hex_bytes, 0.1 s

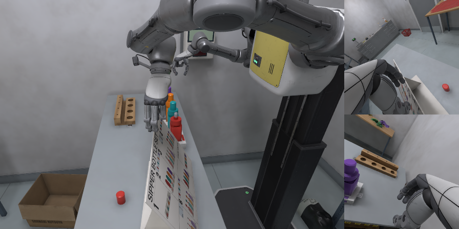R 56 485 1330, 0 100 -1, -98 0 19, 37, tips 14 24 134, 26 77 135, 6 78 135, -11 44 71. L -53 373 583, 2 100 0, 9 -1 100, 46, tips 14 -22 133, 25 -83 135, 6 -84 134, -11 -44 71. Base. Camera 696, 0 51 86, 100 -1 0

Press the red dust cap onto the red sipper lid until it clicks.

80080080080280380DA458008008008008008008008008008008008009387808398098027CC9578067A97F580281D803800811803800800800800800800
